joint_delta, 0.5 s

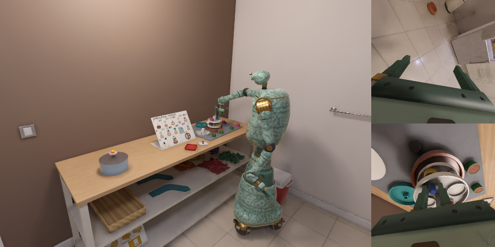R joints 94 66 -106 99 109 -70 9, 481 -356 993, 18 17 -97, -67 74 0, 25. L joints -15 2 4 46 12 -94 61, -77 326 589, -75 26 -60, -18 80 57, 110. Torso joints 406. Base. Camera 128 1799 1621, 30 -90 -30, -95 -32 0

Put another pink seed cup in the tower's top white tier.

R524587517566524458463535 L500500500500500500501500 B500500500
